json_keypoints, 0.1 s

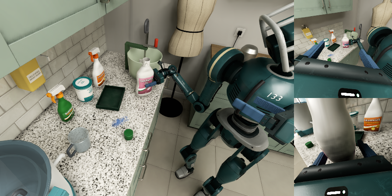R 339 -511 103, 98 -5 -17, -5 -100 0, 89. L 348 73 457, 2 -99 -16, -95 3 -30, 110. Camera 757 191 744, -39 -60 -69, -87 48 8
{"right": {"points": [221.3, -504.8, 123.6, 342.2, -457.0, 102.6, 336.4, -565.4, 102.8]}, "left": {"points": [345.6, 191.1, 475.9, 285.5, 74.6, 437.8, 409.6, 70.5, 476.3]}}

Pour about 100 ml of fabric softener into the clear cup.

{"right": {"points": [221.2, -504.7, 123.7, 341.2, -474.7, 102.7, 337.3, -547.6, 102.8]}, "left": {"points": [345.6, 191.1, 475.9, 285.5, 74.6, 437.8, 409.6, 70.5, 476.4]}}
